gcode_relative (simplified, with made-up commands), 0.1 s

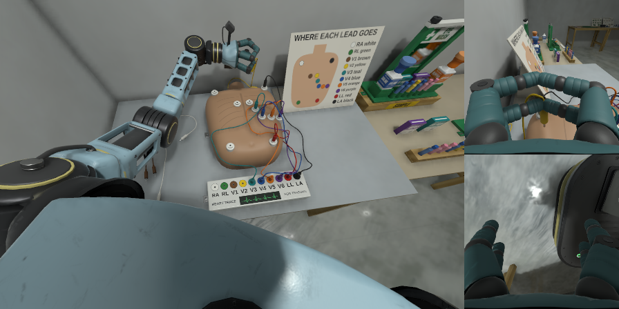R -51 -290 429, -5 0 -100, -5 100 0, 112, tips 19 -66 131, 19 66 131, -19 66 131, -19 -66 131. L 678 120 1024, 38 -92 -10, -93 -38 0, 0, tips 19 2 109, 19 -7 111, -19 -4 106, -19 9 105. Base. Head 20 62. Camera 112 22 1358, 44 16 -88, 33 -94 0

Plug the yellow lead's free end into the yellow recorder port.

T2 G91 G1 X0.9 Y0.1 Z2.3 A0.0 B0.0 C0.0 S0.1
